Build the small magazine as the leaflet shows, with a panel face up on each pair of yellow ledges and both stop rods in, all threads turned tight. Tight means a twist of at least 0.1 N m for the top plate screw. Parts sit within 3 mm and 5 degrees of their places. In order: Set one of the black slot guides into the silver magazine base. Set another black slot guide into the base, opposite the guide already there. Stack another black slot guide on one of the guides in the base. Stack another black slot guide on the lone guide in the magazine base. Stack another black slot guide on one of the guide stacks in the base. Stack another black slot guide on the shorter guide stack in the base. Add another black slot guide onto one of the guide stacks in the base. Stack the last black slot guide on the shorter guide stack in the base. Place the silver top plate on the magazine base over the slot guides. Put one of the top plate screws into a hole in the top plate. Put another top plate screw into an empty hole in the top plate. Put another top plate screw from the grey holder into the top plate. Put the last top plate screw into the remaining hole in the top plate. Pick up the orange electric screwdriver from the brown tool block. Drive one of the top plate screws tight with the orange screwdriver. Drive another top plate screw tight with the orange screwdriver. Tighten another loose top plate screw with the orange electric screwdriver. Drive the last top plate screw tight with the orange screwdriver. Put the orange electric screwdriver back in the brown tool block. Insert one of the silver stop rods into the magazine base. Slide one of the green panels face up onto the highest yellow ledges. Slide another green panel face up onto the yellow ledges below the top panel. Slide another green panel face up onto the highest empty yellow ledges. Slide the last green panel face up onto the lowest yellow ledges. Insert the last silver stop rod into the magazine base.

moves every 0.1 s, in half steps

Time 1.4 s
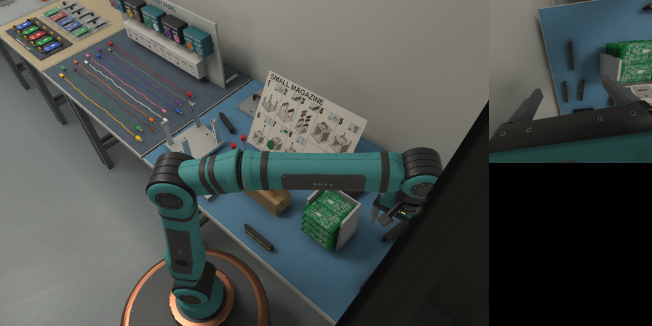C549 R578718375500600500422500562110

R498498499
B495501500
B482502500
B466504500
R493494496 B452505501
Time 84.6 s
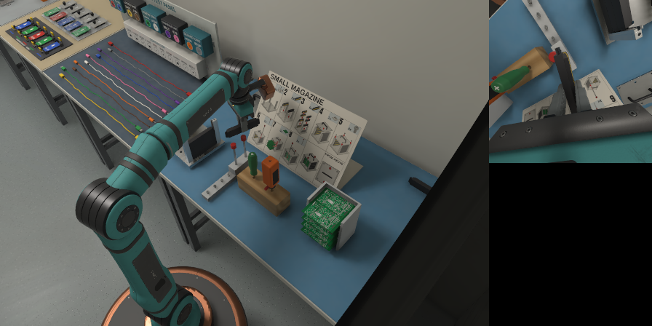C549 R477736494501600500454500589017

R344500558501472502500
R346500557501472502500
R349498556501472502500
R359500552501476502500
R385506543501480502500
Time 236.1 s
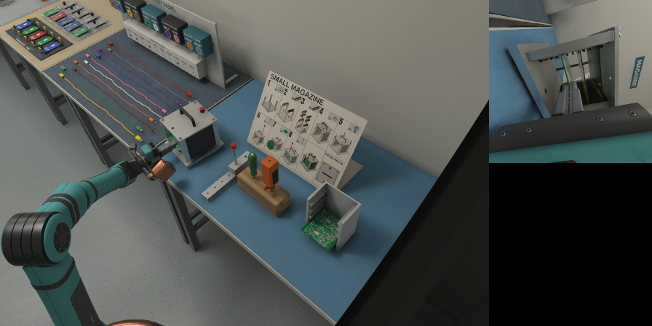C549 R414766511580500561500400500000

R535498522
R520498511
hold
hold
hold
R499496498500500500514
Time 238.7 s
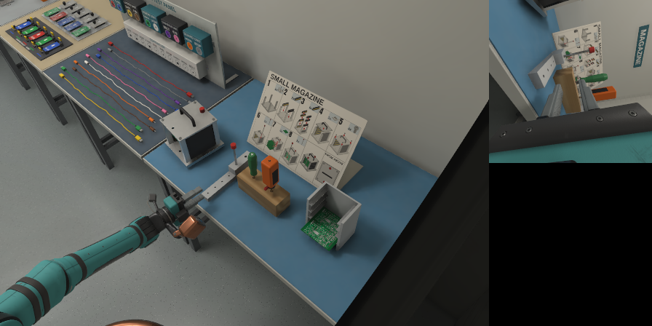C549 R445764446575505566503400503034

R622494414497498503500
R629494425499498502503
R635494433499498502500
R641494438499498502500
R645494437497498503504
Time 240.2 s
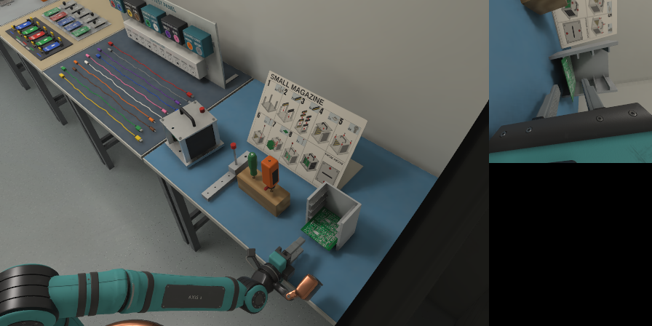C549 R524769396570512570509401509041

R550502501
R531498517
R517498516
hold
hold
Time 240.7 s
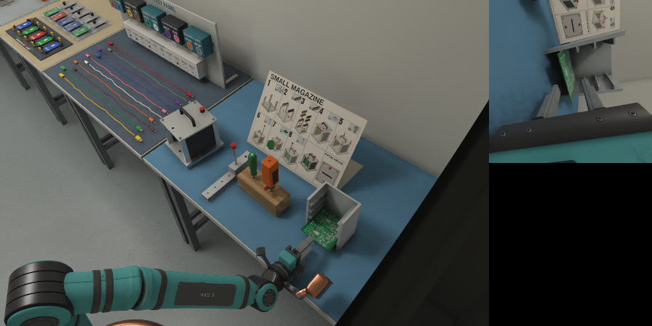C549 R530770398570512570509401509041

hold
hold
hold
hold
R496496501
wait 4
R504498507
R510498516
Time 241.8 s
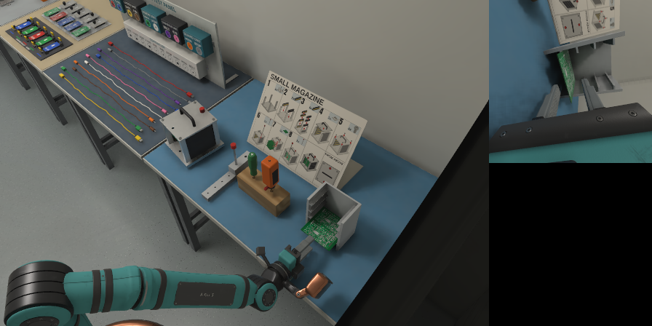C549 R530770398570512570509401509041

R521498523
R524498529
R523498525
R516496521
R509496512
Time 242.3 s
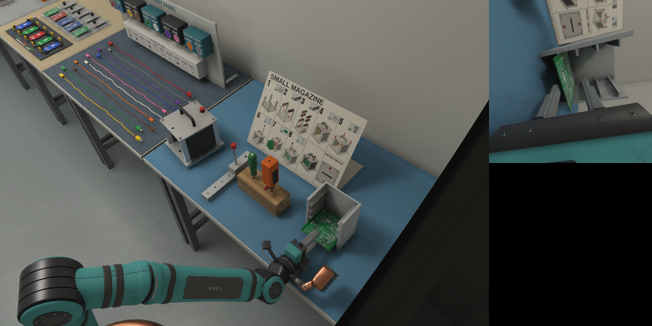C549 R535770403570512570509401509041

R503496505500500500460
hold
hold
hold
hold
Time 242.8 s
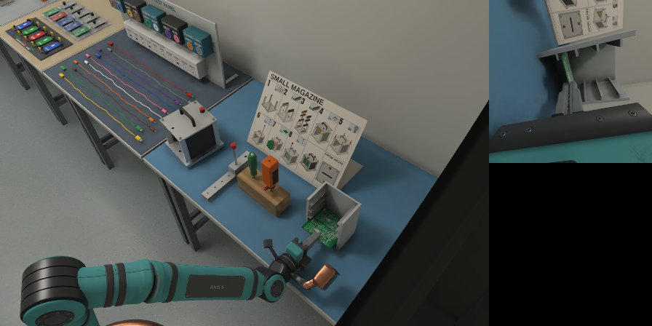C549 R536770404570512570509401509001

hold
R495498497
R486496487
R472496474
R450494453
R429496434
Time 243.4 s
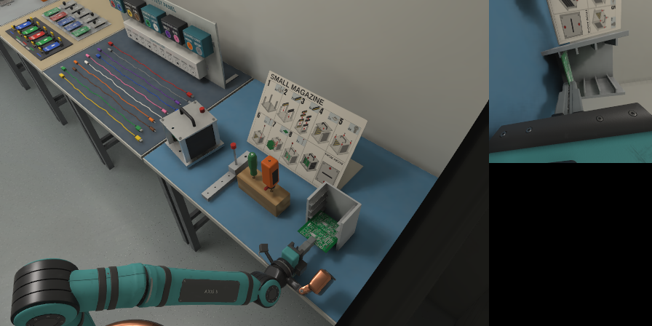C549 R531770399570512570509401509001

R415494419
R411496414
R418492431
R424486454
R424468495500502500500
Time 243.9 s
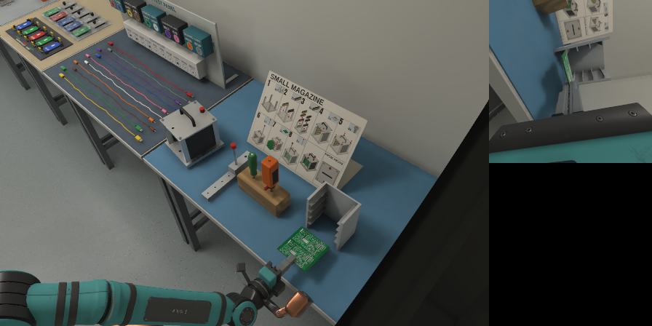C549 R514768385570512570509401509001

R416450533
R405430564500504500500
R394422578
R388420583500504500500
R383422583
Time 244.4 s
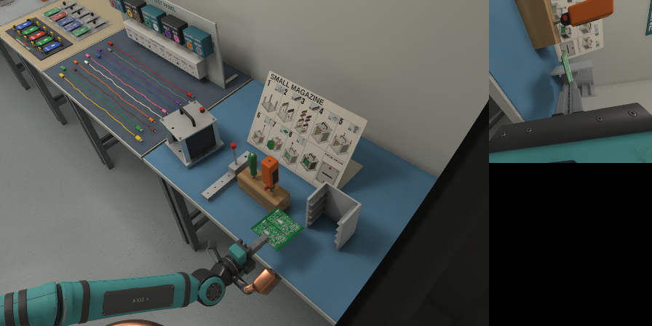C549 R496756397572512568509401508001

R380436577499502498500
R376450572500502500500
R380470561500502500500
R387484550500502500500
R395496542500502500500
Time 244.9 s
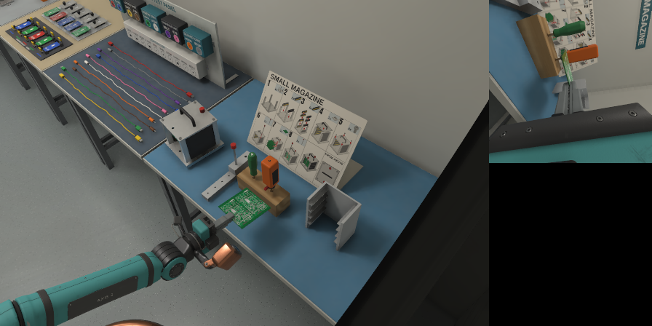C549 R469746412574512566509401508001

R397500540
R394506538502502499500
R392510537
R392512537500502500500
R392512537500502500500
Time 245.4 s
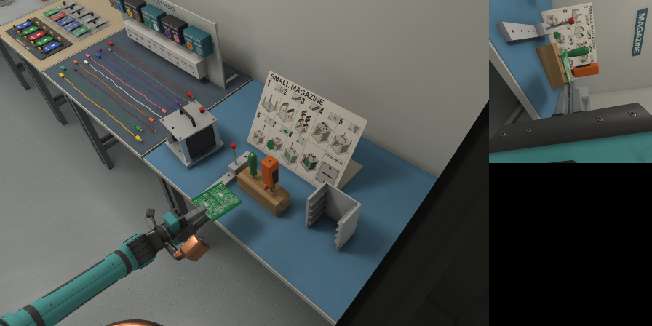C549 R449748420575512565509401508001

R392512539500504500500
R394512545
R395512550500502500500
R396512561500502500500
R395512573500502500500
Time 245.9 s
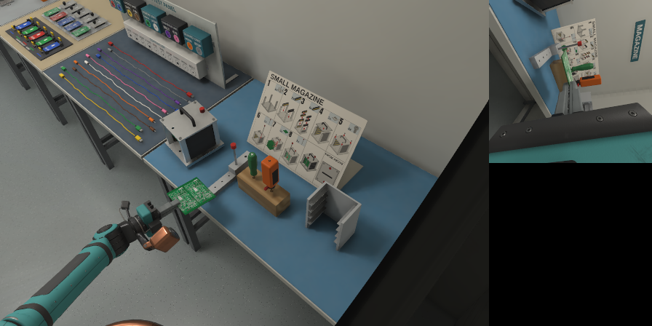C549 R425751431577512563509401508001

R394512586500504500500
R394514600
R395516612501504498500
R400516624501504498500
R406516630
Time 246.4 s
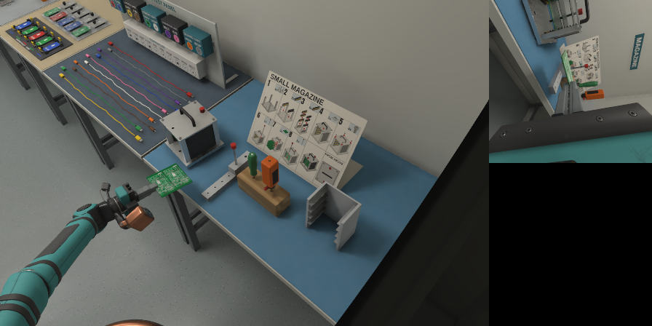C549 R405755450579512560509401508001

R409514634502504499500
R413516633502504499500
R413518633502504499500
R419526625502504499500
R432536605502504499500
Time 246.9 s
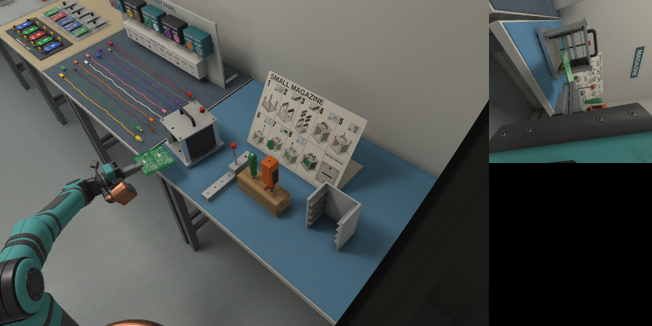C549 R385760480581512557510401507001

R454548576502506499500
R483554546502506499500
R508552529500506500500
R526534522
R530516521
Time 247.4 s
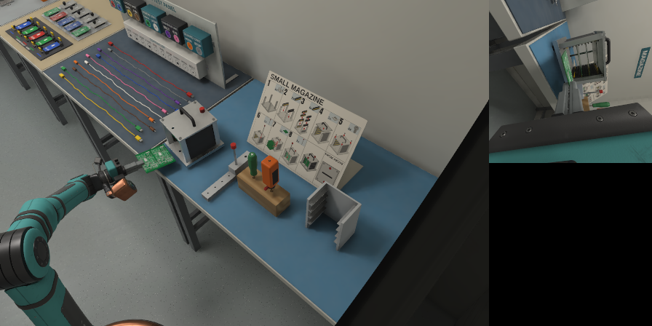C549 R384770490583512554510401507001

R522502513
R512498505
hold
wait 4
R503496495
hold
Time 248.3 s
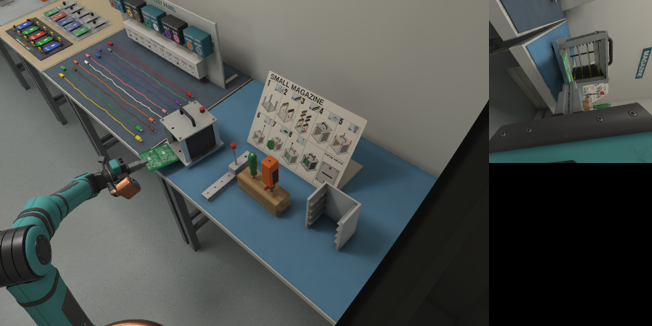C549 R386770492583512554510401507001

hold
hold
R510498506501502498500
R523498515
R530498521
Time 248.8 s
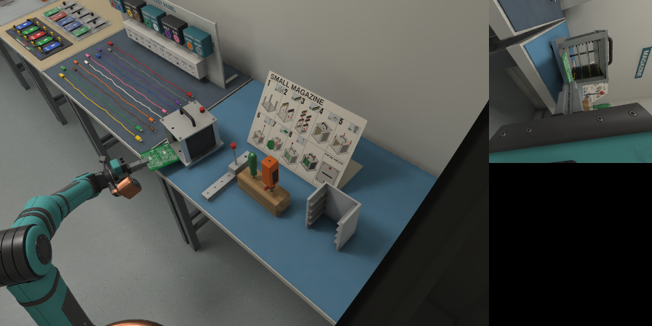C549 R387770493584511554509401506001

R534496520
R529496517
R524496514
R515498510
R508496506500498500500
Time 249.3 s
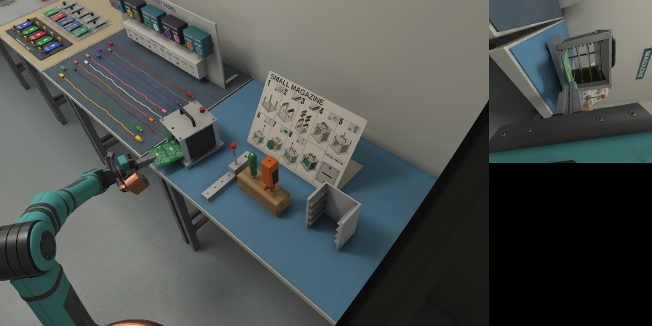C549 R393770497584511554509401506001

R504496501500494500500
R508496498500492500500
R512496497502490499500
R514498496502490499500
R516498498500492500500
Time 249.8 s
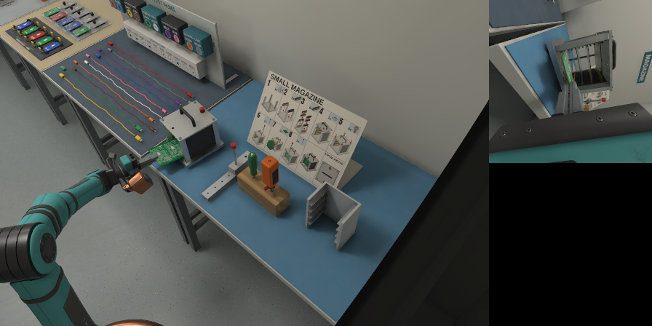C549 R395770497581511558509401506001

R516498500
R513496501500498500500
hold
hold
hold
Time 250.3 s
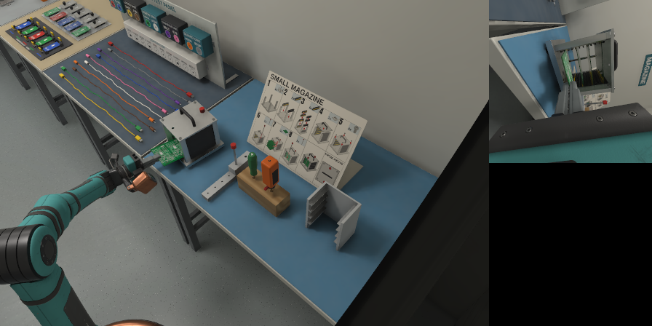C549 R397770498579511560509401507001

R512496505
R525498516
R543504530499500502500
R556510539495500505500
R563512543494500508500
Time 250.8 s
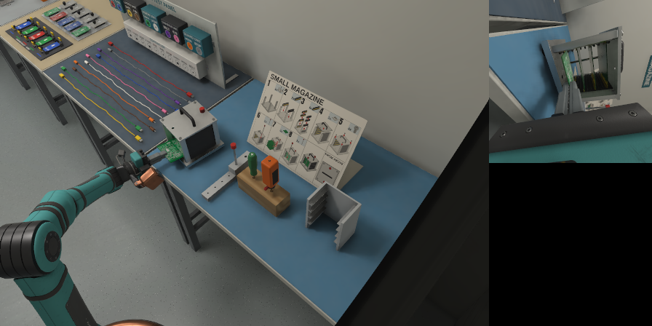C549 R404771503579513560510401508001

R566510545494500508500
R561508544494500508500
R556506541494500508508
R546506531494502508500
R533504522494502508500
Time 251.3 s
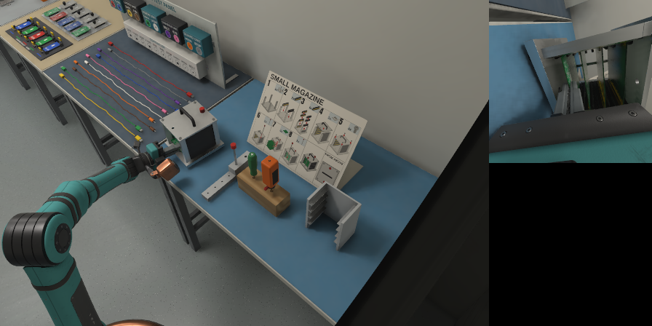C549 R415773511578518560514402511003

R520502511495500505508
R509500504
hold
hold
R499498498501500502511
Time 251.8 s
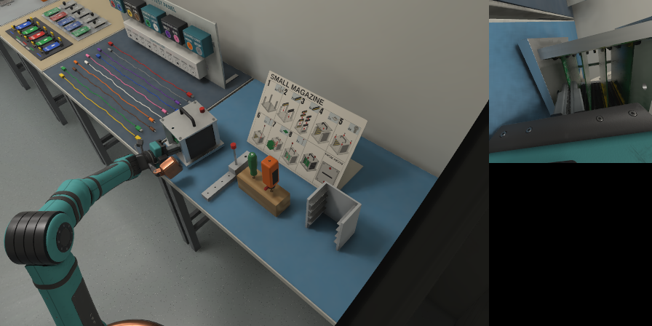C549 R418774513578521559516402513013

hold
R499496496
R489496490500500500500
R476494481
R451488463
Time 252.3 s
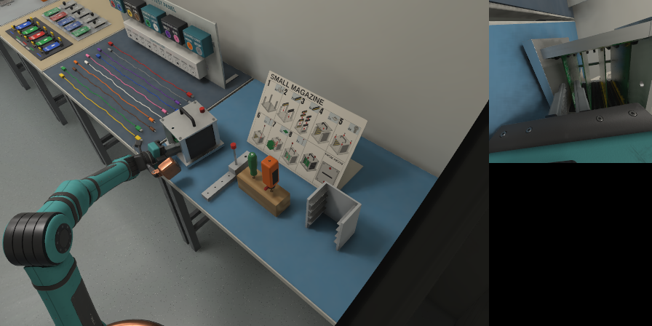C549 R416773512578521559517402513014

R427484445
R403478424
R390476419500498500500
R389466449501488502500
R398454496502478506500
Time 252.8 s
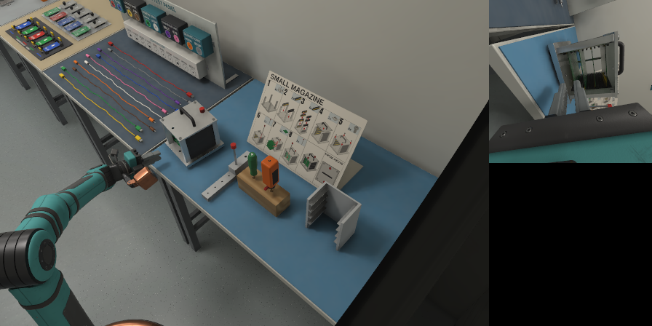C549 R395769499576521562517402513014

R429440560504464507500
R458432608504456509503
R484426635502448508500
R492420643499444504500
R497412639496440501500
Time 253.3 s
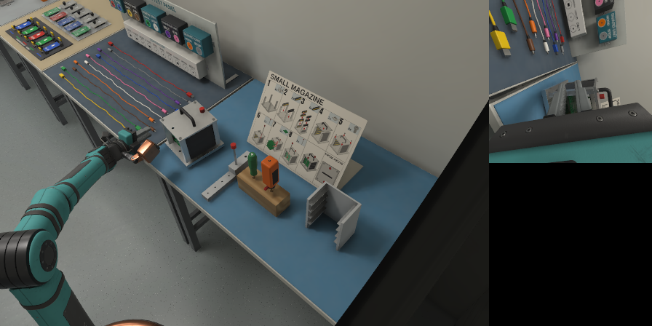C549 R387755522551524583517403518017

R502408634493436498505
R514404624486430493500
R526404607480428489500
R536420573477438485500
R540444541476452486500
